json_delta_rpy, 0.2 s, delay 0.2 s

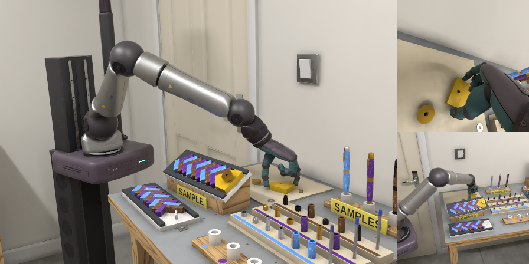R 680 147 887, 0 0 -100, 76 65 0, 46, tips 15 5 124, 15 87 125, 6 44 74, -10 41 66, -21 39 59. Base. Camera 1246 -856 1295, -64 74 -22, 76 65 -4

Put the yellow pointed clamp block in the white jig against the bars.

{"arm": {"grip": 0.29, "thumb": {"thumb_x": 0.5, "thumb_y": 9.8, "thumb_z": -0.6}, "index": {"index_x": 1.2, "index_y": -9.8, "index_z": -0.5}, "middle": {"middle_x": 0.5, "middle_y": 0.0, "middle_z": -1.2}, "ring": {"ring_x": 0.1, "ring_y": -0.2, "ring_z": -2.0}, "little": {"little_x": 0.5, "little_y": -0.1, "little_z": -1.3}}}
